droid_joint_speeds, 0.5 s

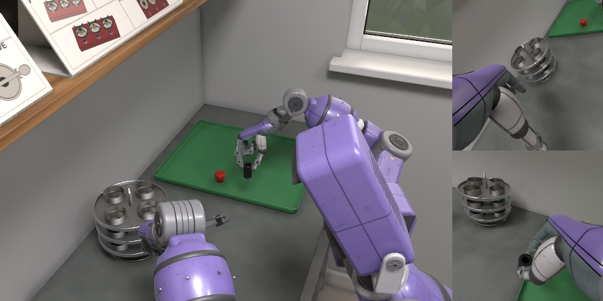R joints 130 124 -72 109 112 -73 14, 311 -509 145, 14 40 -91, 94 -34 -1, 9, tips 15 30 124, 16 62 125, 7 45 63, -10 43 56. L joints 140 18 -71 89 95 -78 16, 506 -84 226, 0 0 -100, -51 86 0, 65, tips 15 8 124, 15 -100 126, 6 -44 74, -10 -40 66. Torso joints 304. Base. Camera 411 592 952, -3 -82 -57, -100 4 0

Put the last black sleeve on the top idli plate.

[-0.17, -0.65, 0.25, -0.08, -0.34, 0.02, 0.60, 1.00, 0.000, 0.000, 0.000, 0.000, 0.000, 0.000, 0.000, 0.000, 0.000, 0.000, 0.000, 0.000, -0.02, 0.01, -0.01, 0.01, -0.01, 0.01, 0.00, 0.32, 0.000, 0.000, 0.000, 0.000, 0.000, 0.000, 0.000, 0.000, 0.000, 0.000, 0.000, 0.000, 0.007, 0.000, 0.000, 0.000]
